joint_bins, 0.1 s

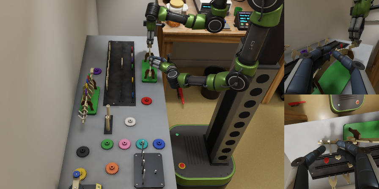R joints 12 -7 105 -34 -92 -102, 401 -338 976, 0 9 -100, 5 99 9, 26, tips 0 -23 145, 12 20 145, -12 20 146. L joints -36 -9 74 98 -51 -30, 397 -148 988, 67 -74 -7, -74 -65 -18, 3, tips 0 11 146, 12 -10 147, -12 -10 147. Torso joints 830. Base. Camera 549 1067 1945, -6 -69 -72, -100 4 5

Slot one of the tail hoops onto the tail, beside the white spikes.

128 128 128 128 129 128 58 128 128 128 128 129 129 128 128 128 128 128 128 128 128 128 2 128 128 128 128 128 128 128 128 128 128 128 128 128
